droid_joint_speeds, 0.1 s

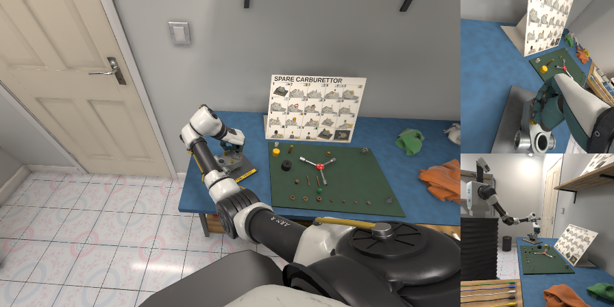R joints 37 -7 62 -43 -102 92, 539 -279 99, 1 0 -100, -11 -99 0, 0, tips 17 36 105, 19 56 108, 6 43 70, -10 40 62, -21 39 56. Torso joints 395. Base. Head -26 49. Camera 68 -36 694, 58 -28 -76, -43 -90 0

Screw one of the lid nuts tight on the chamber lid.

[0.56, 0.08, -0.93, 0.52, -0.43, 1.39, 1.00, -0.005, -0.009, 0.008, -0.004, 0.012, 0.003, 0.000, 0.000, 0.000, 0.000, 0.000, 0.000, 0.000, 0.000, 0.000, 0.000, 0.000, 0.000, 0.00, 0.00, 0.00]
